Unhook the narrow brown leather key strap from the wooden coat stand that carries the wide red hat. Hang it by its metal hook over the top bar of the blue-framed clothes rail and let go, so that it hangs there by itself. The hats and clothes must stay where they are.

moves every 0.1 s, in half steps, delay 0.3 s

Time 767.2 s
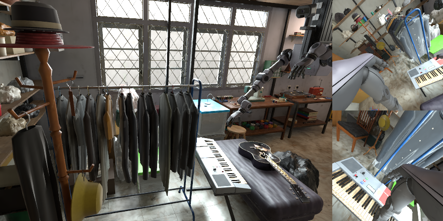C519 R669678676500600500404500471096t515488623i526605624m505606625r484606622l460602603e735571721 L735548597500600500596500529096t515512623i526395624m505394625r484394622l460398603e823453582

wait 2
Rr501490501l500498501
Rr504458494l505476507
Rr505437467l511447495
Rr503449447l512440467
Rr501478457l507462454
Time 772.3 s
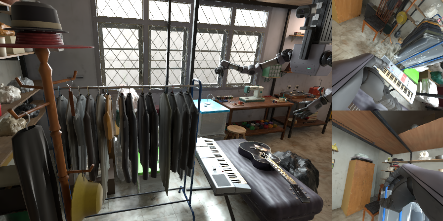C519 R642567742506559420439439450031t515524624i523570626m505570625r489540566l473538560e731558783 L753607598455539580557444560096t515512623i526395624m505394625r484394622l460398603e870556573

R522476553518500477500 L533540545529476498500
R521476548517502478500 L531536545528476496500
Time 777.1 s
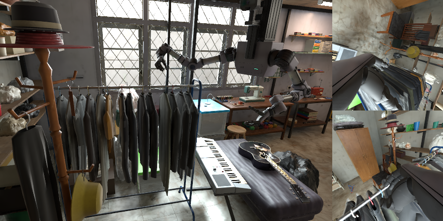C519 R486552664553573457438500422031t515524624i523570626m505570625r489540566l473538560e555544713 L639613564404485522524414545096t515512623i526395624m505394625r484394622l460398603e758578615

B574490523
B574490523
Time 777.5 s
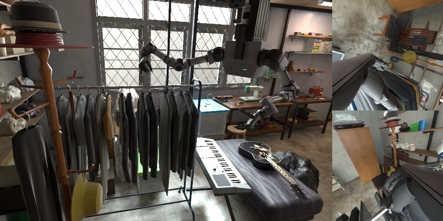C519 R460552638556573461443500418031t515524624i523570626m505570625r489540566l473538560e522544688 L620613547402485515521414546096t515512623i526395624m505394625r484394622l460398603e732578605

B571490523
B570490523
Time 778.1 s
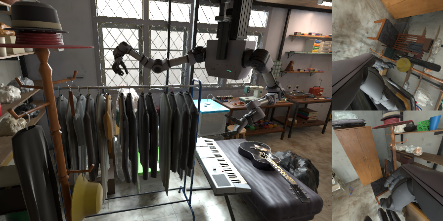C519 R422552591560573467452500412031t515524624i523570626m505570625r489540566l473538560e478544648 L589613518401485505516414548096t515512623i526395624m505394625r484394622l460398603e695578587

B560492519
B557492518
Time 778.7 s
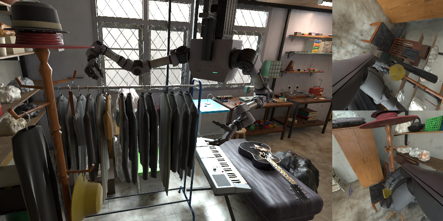C519 R391552546562573473460500408031t515524624i523570626m505570625r489540566l473538560e444544610 L565613488401485496511414549096t515512623i526395624m505394625r484394622l460398603e665578569

B545493514
R501500502 B542494513
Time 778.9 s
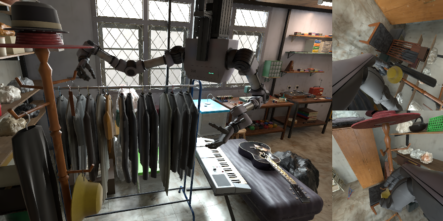C519 R385552536563573474462500407031t515524624i523570626m505570625r489540566l473538560e434544598 L560613482401485494510414549096t515512623i526395624m505394625r484394622l460398603e657578563

B539495512
B535495511
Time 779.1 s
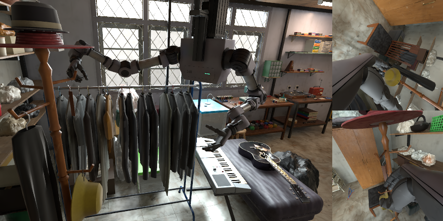C519 R379552525563573475464500407031t515524624i523570626m505570625r489540566l473538560e427544588 L555613475401485492509414550096t515512623i526395624m505394625r484394622l460398603e650578558

B532495510
B528495509
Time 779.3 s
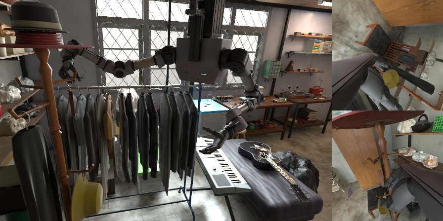C519 R374551515564573476466500406031t515524624i523570626m505570625r489540566l473538560e420544580 L551613468402485490508414550096t515512623i526395624m505394625r484394622l460398603e644578553

B525496508
B522497507
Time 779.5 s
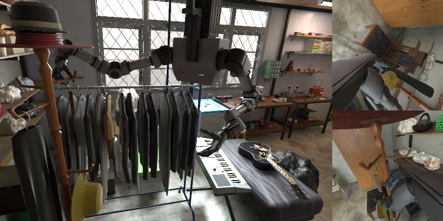C519 R368552505564573478468500405031t515524624i523570626m505570625r489540566l473538560e415544572 L546613462402485488507414550096t515512623i526395624m505394625r484394622l460398603e639578549

B518497506
B514498505
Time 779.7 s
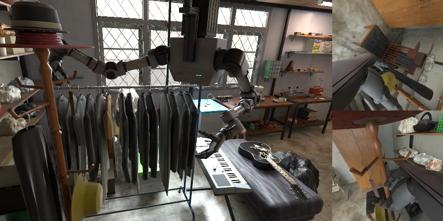C519 R365551499565573478469500405031t515524624i523570626m505570625r489540566l473538560e411544566 L543613458402485487507414550096t515512623i526395624m505394625r484394622l460398603e635578546

B510499503
B507499502
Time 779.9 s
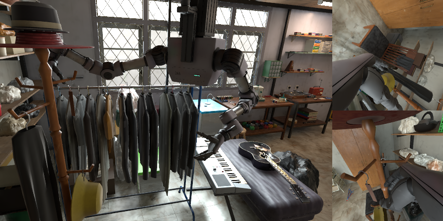C519 R363551495565573479470499405031t515524624i523570626m505570625r489540566l473538560e408544562 L542613455402485486506414550096t515512623i526395624m505394625r484394622l460398603e632578544

hold
hold
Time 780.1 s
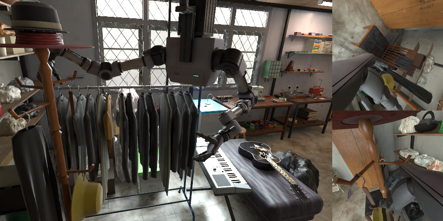C519 R362552492565573479470500405031t515524624i523570626m505570625r489540566l473538560e406544559 L541613454402485486506414550096t515512623i526395624m505394625r484394622l460398603e631578543

hold
hold
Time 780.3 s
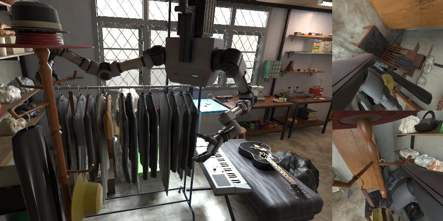C519 R362551492565573479470499405031t515524624i523570626m505570625r489540566l473538560e405544559 L541613453402485485506414550096t515512623i526395624m505394625r484394622l460398603e630578542

hold
R516510492
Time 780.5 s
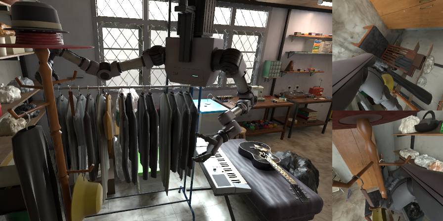C519 R362552492565573479470500405031t515524624i523570626m505570625r489540566l473538560e406544559 L541613453402485486506414550096t515512623i526395624m505394625r484394622l460398603e630578542

R534520483500502500500
R549528476
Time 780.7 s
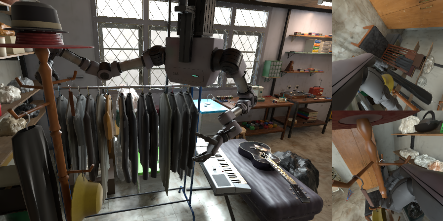C519 R362552492565573479470499405031t515524624i523570626m505570625r489540566l473538560e406544559 L541613453402485485506414550096t515512623i526395624m505394625r484394622l460398603e630578542

R553528476500504500500
R552524477
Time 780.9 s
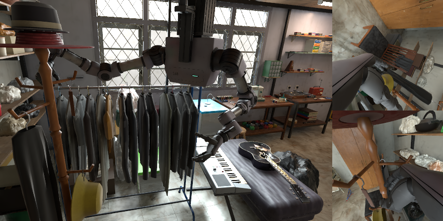C519 R365554490565573479470500405031t515524624i523570626m505570625r489540566l473538560e407547562 L541613453402485485506414550096t515512623i526395624m505394625r484394622l460398603e630578542

R543518482
R538512485499500498500
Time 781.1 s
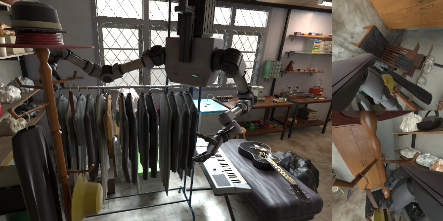C519 R371557487564574478468500405031t515524624i523570626m505570625r489540566l473538560e408551567 L541613453402485486506414550096t515512623i526395624m505394625r484394622l460398603e630578542

R537510488
R533508489
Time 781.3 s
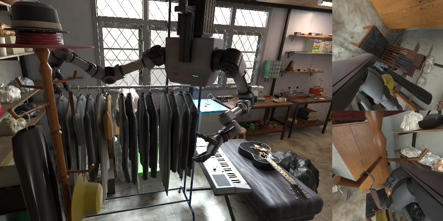C519 R376559485564574478468500405031t515524624i523570626m505570625r489540566l473538560e409553570 L541613453402485486506414550096t515512623i526395624m505394625r484394622l460398603e630578542

R529506489
R517502494
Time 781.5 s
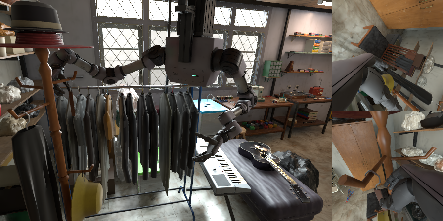C519 R381560484565573478468500405031t515524624i523570626m505570625r489540566l473538560e410554572 L541613453402485486506414550096t515512623i526395624m505394625r484394622l460398603e630578542

hold
hold
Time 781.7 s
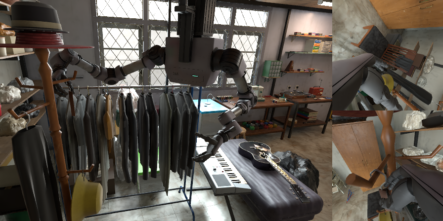C519 R384561483565573478468500405031t515524624i523570626m505570625r489540566l473538560e411555574 L541613453402485486506414550096t515512623i526395624m505394625r484394622l460398603e630578542

hold
Rt500503500i500497500m500498500
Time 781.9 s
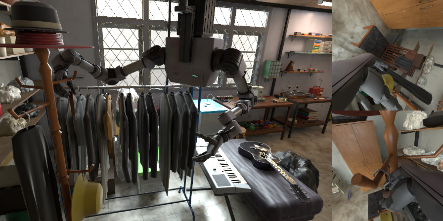C519 R385561482565573478468500405031t515524624i523570626m505570625r489540566l473538560e411555574 L541613453402485485506414550096t515512623i526395624m505394625r484394622l460398603e630578542

Rt500506500i499493500m500495500
Rm500495500
Rt500505500i499493500m500495500
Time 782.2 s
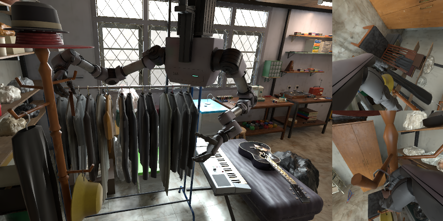C519 R384561482565573478468500405029t515525624i522568626m505569625r489540566l473538560e411555574 L541613453402485485506414550096t515512623i526395624m505394625r484394622l460398603e630578542

Rt500504500i499493500m500495500
Rt500504500i499493499m500495500
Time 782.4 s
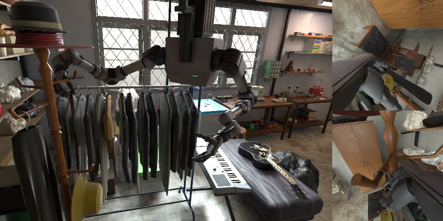C519 R384561482565573478468500405022t515528624i522564626m505566625r489540566l473538560e411555574 L541613453402485485506414550096t515512623i526395624m505394625r484394622l460398603e630578542

Rt500504500i499493499m500495500
Rt500504500i499494500m500495500
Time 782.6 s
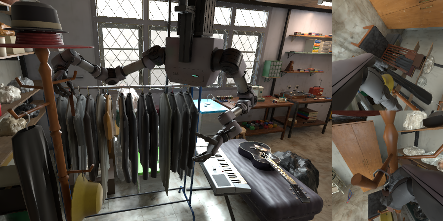C519 R384561482565573478468500405016t515531624i522560626m505563625r489540566l473538560e411555574 L541613453402485485506414550096t515512623i526395624m505394625r484394622l460398603e630578542

Rt500504500i500495500m500495500
Rt500505500m500495500
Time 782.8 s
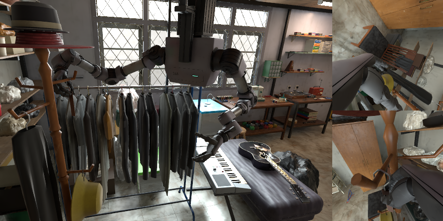C519 R384561482565573478468500405010t515533624i521556625m505560625r489540566l473538560e411555574 L541613453402485485506414550096t515512623i526395624m505394625r484394622l460398603e630578542

Rt499500500m500495500
Rt500502499m500499499
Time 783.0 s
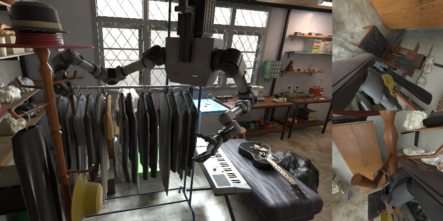C519 R384561482565573478468500405004t515535625i521553626m505556625r489540566l473538560e411555574 L541613453402485485506414550096t515512623i526395624m505394625r484394622l460398603e630578542

Rt502517494i499490496m500494496r500500498l500500499
Rt504533485i499483492m500488492r500500497l500500497
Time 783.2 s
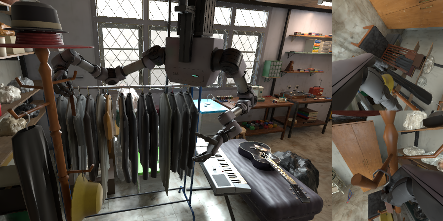C519 R384561482565573478468500405003t515535625i521553626m505554626r489540566l473538560e411555574 L541613453402485485506414550096t515512623i526395624m505394625r484394622l460398603e630578542

R500498500t506541477i498477488m500482489r500500497
R498486501r500500497l500500497
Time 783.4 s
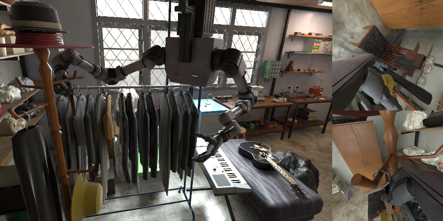C519 R384561482565573478468500405001t515537624i521552626m505554625r489540566l473538559e411555574 L541613453402485485506414550096t515512623i526395624m505394625r484394622l460398603e630578542

R496474500i498476488r500500497l500500498
R489470502r500500497l500500498
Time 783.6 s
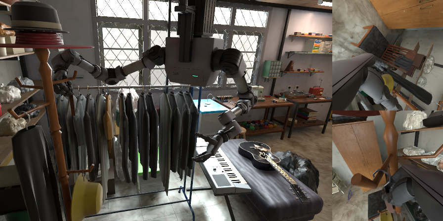C519 R384561482565573478468500405000t515539624i521552625m505553624r489540564l473538557e411555574 L541613453402485485506414550096t515512623i526395624m505394625r484394622l460398603e630578542

R483472506r500500497l500500498
R474478512
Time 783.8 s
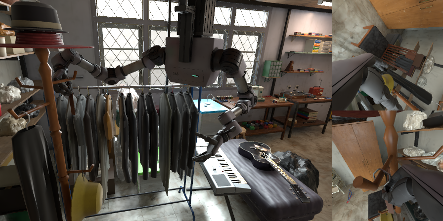C519 R384558482565573478468500405000t514539624i521552626m505553624r489540562l473538556e410554573 L541613453402485485506414550096t515512623i526395624m505394625r484394622l460398603e630578542

R467486516r500501497l500501498
R464490525
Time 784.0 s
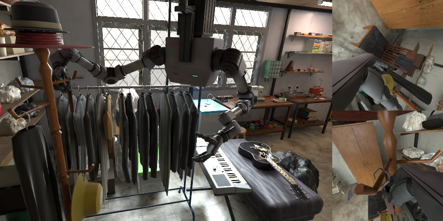C519 R382555483565573478468500405000t514539624i521552626m505553624r489540560l473538555e409552572 L541613453402485485506414550096t515512623i526395624m505394625r484394622l460398603e630578542

R464490540
R476488560i498475487r500501499l500501498
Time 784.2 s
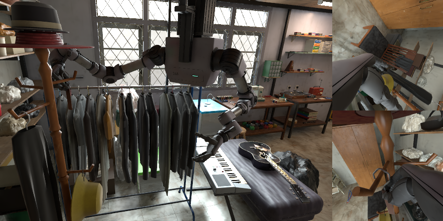C519 R379553485565573478468500405000t514539624i521552626m505553624r489540558l473538554e409551571 L541613453402485485506414550096t515512623i526395624m505394625r484394622l460398603e630578542

R490480575500502500500
R495456567502506499500
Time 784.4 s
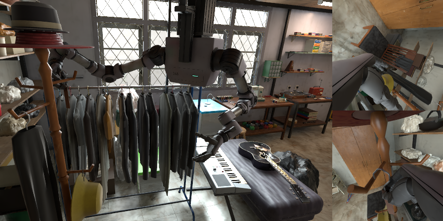C519 R374552490565573478468500405000t514539624i521552626m505553624r488541557l473539553e408549572 L541613453402485486506414550096t515512623i526395624m505394625r484394622l460398603e630578542

R493434545502508499500t507538478m500483490r500501499l500501499
R494438528500508500500
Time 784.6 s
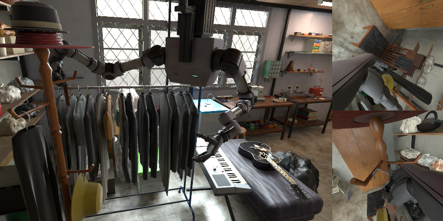C519 R373549499564573477467500406000t514539624i521552626m505553624r488542556l472539551e408543582 L541613454402485486506414550096t515512623i526395624m505394625r484394622l460398603e630578542

R494456516500506500500
R497478507
